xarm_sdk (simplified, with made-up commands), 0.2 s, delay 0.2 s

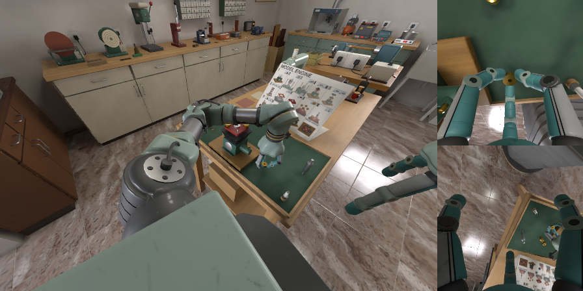R 383 -3 292, 0 0 -100, 0 100 0, 142, tips 0 -82 147, 71 41 147, -71 41 147. L 433 296 49, 0 0 -100, 55 -84 0, 18, tips 0 16 146, 15 -8 147, -15 -9 147. Base. Head 59 45. Camera 68 71 538, 37 61 -70, 85 -52 0
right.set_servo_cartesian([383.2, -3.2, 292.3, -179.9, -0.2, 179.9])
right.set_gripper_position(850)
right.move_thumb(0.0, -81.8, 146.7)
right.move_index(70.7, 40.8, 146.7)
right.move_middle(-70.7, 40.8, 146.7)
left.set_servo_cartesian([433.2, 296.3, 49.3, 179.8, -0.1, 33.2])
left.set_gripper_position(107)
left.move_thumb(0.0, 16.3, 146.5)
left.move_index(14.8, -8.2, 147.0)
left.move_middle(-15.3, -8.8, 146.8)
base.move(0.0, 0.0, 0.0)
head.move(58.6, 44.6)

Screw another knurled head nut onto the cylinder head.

right.set_servo_cartesian([383.0, -3.1, 292.3, -180.0, -0.2, 179.9])
left.set_servo_cartesian([424.0, 316.5, 85.8, 180.2, 0.5, 67.0])
left.set_gripper_position(18)
left.move_thumb(0.0, 5.3, 141.3)
left.move_index(0.4, 0.1, 138.8)
left.move_middle(-1.2, 0.0, 139.3)
base.move(0.1, -0.1, 0.0)
